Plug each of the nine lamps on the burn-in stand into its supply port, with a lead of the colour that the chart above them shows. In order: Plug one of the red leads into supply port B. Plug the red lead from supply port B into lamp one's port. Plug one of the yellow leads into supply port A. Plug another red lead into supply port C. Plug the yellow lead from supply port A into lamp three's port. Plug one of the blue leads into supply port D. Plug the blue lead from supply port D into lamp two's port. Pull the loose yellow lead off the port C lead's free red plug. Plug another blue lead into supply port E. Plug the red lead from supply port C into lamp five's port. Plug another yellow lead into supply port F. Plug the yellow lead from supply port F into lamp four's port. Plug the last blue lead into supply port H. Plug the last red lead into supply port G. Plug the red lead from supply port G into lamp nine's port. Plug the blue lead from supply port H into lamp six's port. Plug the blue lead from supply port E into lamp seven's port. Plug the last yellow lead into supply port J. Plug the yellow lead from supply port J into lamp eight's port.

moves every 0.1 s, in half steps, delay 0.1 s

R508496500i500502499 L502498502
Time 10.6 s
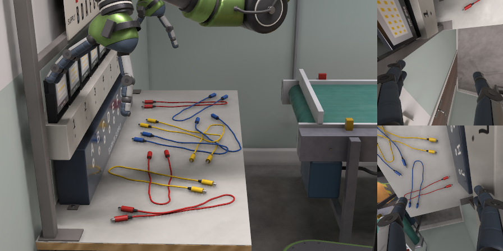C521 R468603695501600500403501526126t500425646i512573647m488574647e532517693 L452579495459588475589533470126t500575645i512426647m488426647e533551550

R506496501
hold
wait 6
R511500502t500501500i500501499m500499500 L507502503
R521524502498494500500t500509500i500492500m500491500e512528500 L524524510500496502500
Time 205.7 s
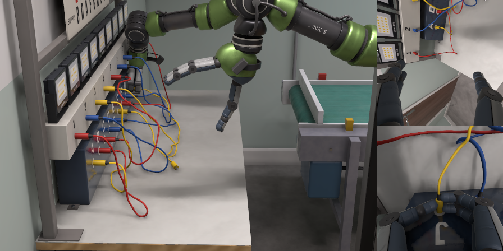C521 R452643693488599495500495400005t500487626i512509630m488510630e538562654 L500595526429570497570571503126t500575645i512426647m488426647e610570530

Rt500492503i500511501m500510501
R506494499i500506501m500505501
R514482499t500498501
R524470496500498500500
R543466480500488500500t500501500
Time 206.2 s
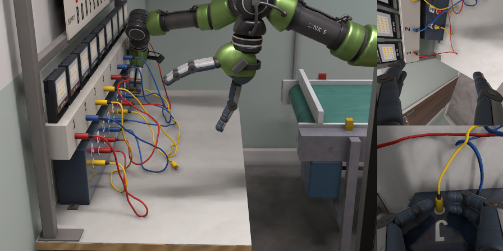C521 R453641693488599495500495400024t500479630i512520631m488520630e540563653 L500595526429570497570571503126t500575645i512426647m488426647e610570530

R561470456500474500500
R579480424500456500500
R589486398500442498500
R586490376500432498500
R576490364502430498500
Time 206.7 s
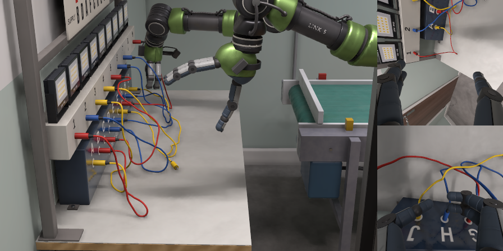C521 R468636679490599493527495404023t500480630i512520631m488520630e559572646 L500595526429570497570571503126t500575645i512426647m488426647e610570530

R566490355502428500500
R562488352500428500500
R560486352500428500500
R558486355500430500500
R560486354500430498500
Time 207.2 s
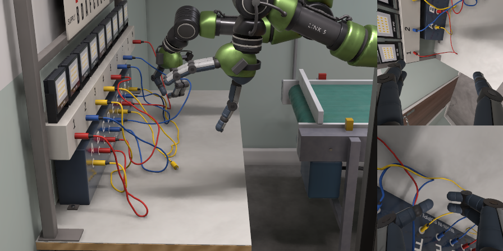C521 R482634648496599491572497431023t500480630i512520631m488519630e582576640 L500595526429570497570571503126t500575645i512426647m488426647e610570530

R560488352500430498500
R558488353500430500500
R558488353500428500500
R549494350498426500500
R537502351498424498500
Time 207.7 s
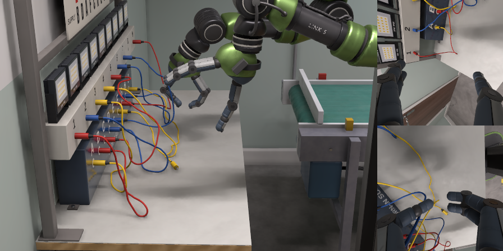C521 R495631617501600492597497477023t500480630i512520631m488519630e594575642 L500595526429570497570571503126t500575645i512426647m488426647e610570530

R506522360498426498500
R479540376500430500500
R462546405500442500500
R459540434498458500500
R473524464498476500500
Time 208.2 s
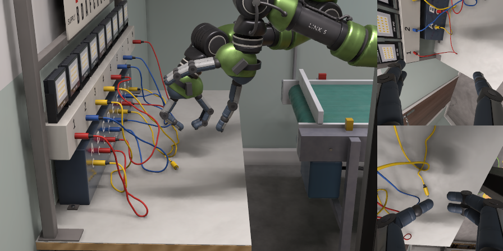C521 R495637590505600495596496528023t500480630i512520631m488519630e586576640 L500595526429570497570571503126t500575645i512426647m488426647e610570530

hold
hold
R502500502498500500500
hold
hold
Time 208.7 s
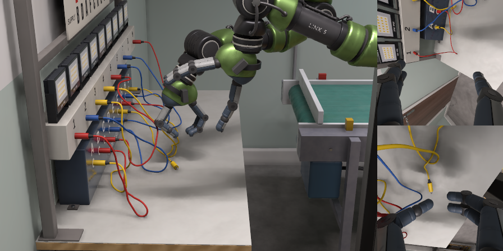C521 R492640587506600494594497534023t500480630i512520631m488519630e581576637 L500595526429570497570571503126t500575645i512426647m488426647e610570530

R500502500
R493514497
R489530496
R480552494
R476566492
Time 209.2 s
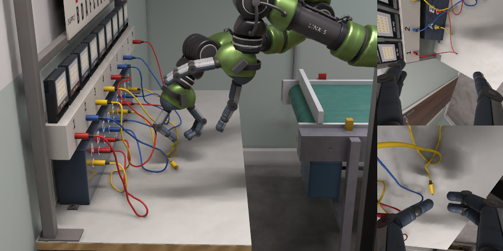C521 R491643587506600494594496534023t500480630i512520631m488519630e580575637 L500595526429570497570571503126t500575645i512426647m488426647e610570530

R476564490
R480554492
R489540496
R496530499
R500522502
